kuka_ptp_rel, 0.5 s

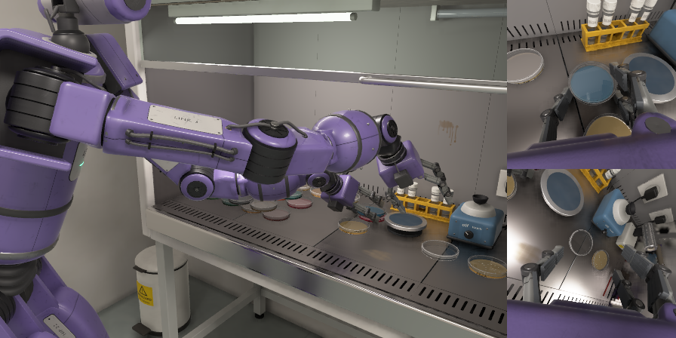R joints 95 22 -55 43 -131 54 -26, 870 46 162, 62 17 -77, 76 -40 52, 102. L joints 56 18 3 64 -12 -52 -127, 826 301 32, 73 29 -61, 53 -82 24, 77. Torso joints 478. Camera 326 -918 566, 11 95 -30, 99 -12 0

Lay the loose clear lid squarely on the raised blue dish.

R: PTP_REL {A1 -0.04, A2 0.11, A3 -0.01, A4 0.26, A5 -0.06, A6 0.08, A7 0.13}
L: PTP_REL {A1 -0.15, A2 -0.04, A3 0.00, A4 0.21, A5 -0.12, A6 0.17, A7 0.13}
L: GRIP(93.7)
